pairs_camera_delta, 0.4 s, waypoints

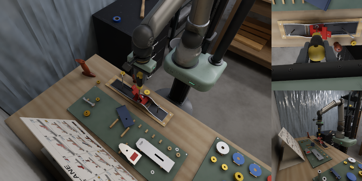R 21 -53 785, -2 58 82, -81 -49 32, 31. Base. Camera 1639, 3 -57 -82

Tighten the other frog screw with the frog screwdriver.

position x=-2 y=+1 z=-1 rotation rx=+1.2 ry=-28.3 rz=-39.6 grip=-9 | base forward=+0 left=+0 turn_left=+0.0
